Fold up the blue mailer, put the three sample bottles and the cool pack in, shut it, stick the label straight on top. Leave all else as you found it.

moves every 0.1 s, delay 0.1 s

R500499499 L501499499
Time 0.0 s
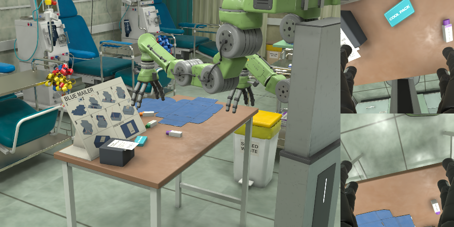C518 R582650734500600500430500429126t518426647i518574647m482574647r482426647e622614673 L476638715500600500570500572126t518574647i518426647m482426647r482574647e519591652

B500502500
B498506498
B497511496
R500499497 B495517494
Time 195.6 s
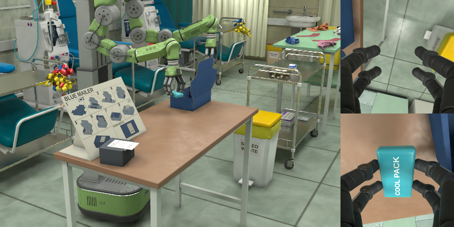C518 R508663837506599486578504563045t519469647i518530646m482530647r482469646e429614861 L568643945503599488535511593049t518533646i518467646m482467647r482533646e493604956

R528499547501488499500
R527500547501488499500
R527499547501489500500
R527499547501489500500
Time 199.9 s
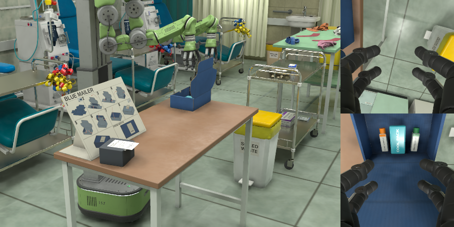C518 R534636879510599489552504585065t519459647i518540646m482541647r482460647e454595872 L568643945503599488535511593049t518533646i518467646m482467647r482533646e493605956

R498500499
R498500499
B498502497
B492510487
B483522474
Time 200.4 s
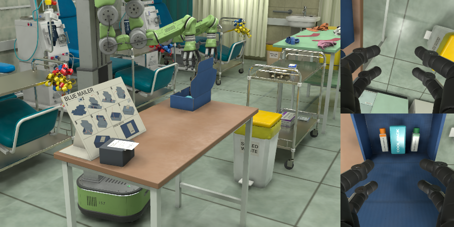C518 R534636878510599489552504585065t519459647i518540646m482541647r482460647e454595872 L568643945503599488535511593049t518533646i518467646m482467647r482533646e493605956

B475533462
B469541452
B464547445
B463550442
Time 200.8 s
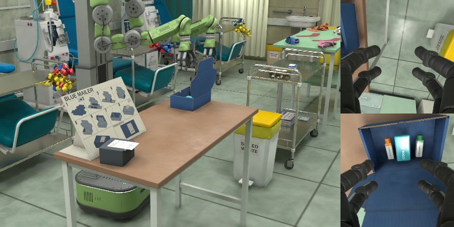C518 R524636880509599489561503579065t519459647i518540646m482541647r482460647e444595883 L565643942501599488544510589049t518533646i518467646m482467647r482533646e491605963

B464549443
B467545447
B472538455
B479528465
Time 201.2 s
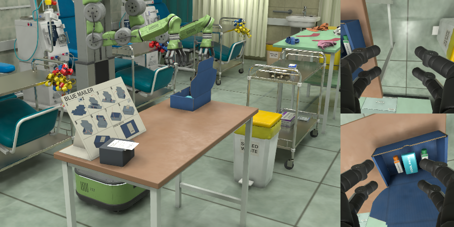C518 R509635888507599487573504568065t519459647i518540646m482541647r482460647e431595902 L559643942499599487559511580049t518533646i518467646m482467647r482533646e491604973

B486518478
B494507491
hold
hold
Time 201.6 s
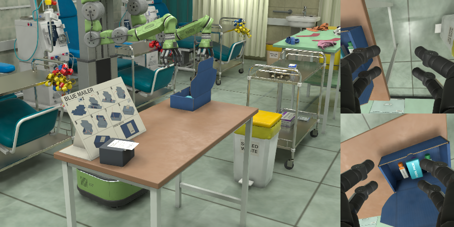C518 R503636891506599486578504562065t519459647i518540646m482541647r482460647e426595911 L558643942498599487564511576049t518533646i518467646m482467647r482533646e491604977

hold
hold
hold
hold
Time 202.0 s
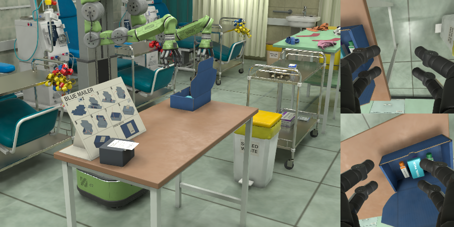C518 R503636889506599487578504563065t519459647i518540646m482541647r482460647e426595911 L558643940498599488564511576049t518533646i518467646m482467647r482533646e491604977

hold
hold
hold
hold
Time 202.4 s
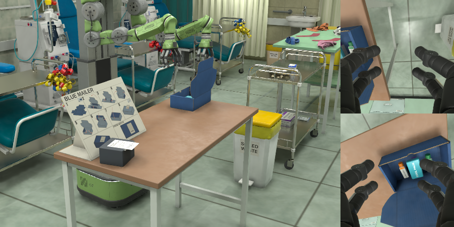C518 R503636890506599486578504563065t519459647i518540646m482541647r482460647e426595911 L558643941498599487564511576049t518533646i518467646m482467647r482533646e491605977

R498502501 L498502501
R498508501e501509500 L498508501e501509500
R498517501e501517499 L498517501e501517499
R499524500e501523499 L499523500e501523499
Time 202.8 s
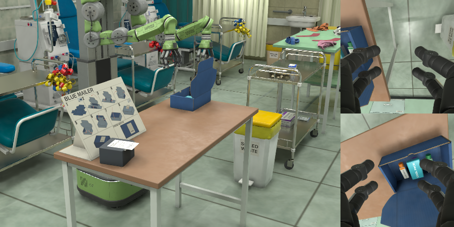C518 R503637890506599487578504563065t519459647i518540646m482541647r482460647e426596911 L557645941498599487564511576049t518533646i518467646m482467647r482533646e490606977

R499524499e501524499 L500524499e501523499
R499523499e501523499 L499522499e501523499
R499521500e501522500 L498521500e501523499
R498517500e502520500 L498517500e501520499
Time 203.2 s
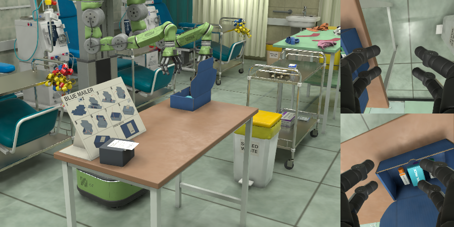C518 R503648890506599487578504563065t519459647i518540646m482541647r482460647e426606911 L558655941498599487564511576049t518533646i518467646m482467647r482533646e490616977

R498508500e502513499 L499508500e502511499
hold
hold
hold
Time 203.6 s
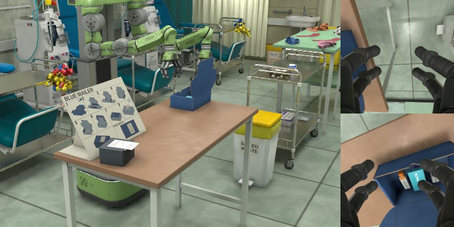C518 R503652890506599487578504563065t519459647i518540646m482541647r482460647e426612911 L558660941498599487564511576049t518533646i518467646m482467647r482533646e491621977

hold
R494503478500488500500t500501500i500499500m500499500r500501500 L505496490499515495500t500499500i500501500m500501500r500499500
R490506457501477499500t500507500i500493500m500493500r500507500 L513492479498531490500t500496500i500505500m500505500r500495500
R488508446501472499500t500512500i500488500m500488500r500512500 L516490473498537487500
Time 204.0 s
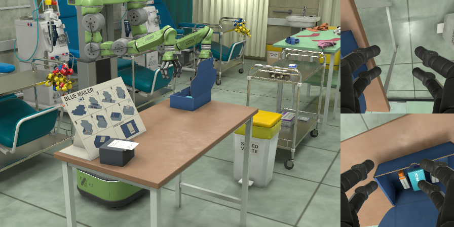C518 R502653887507599487574504568065t519459647i518540646m482541647r482460647e425613910 L559659940500599487570510570049t518533646i518468646m482467647r482533646e491622976

R489508446500471499500t500512500i500488500m500488500r500512500 L515490473498538487500t500496500i500505500m500505500r500495500
R489507447499471499500t500504500i500496500m500496500r500503500 L515490474498538487500t500493498i500511497m500512497r500489497
R488506448499472498500t500505499i500493499m500493499r500507499 L516489476498538487500t500499500i500501500m500502500r500499500
R488507449498472498500t500503500i500498500m500497500r500503500 L516489477497537486500t500494499i500509498m500510498r500491498
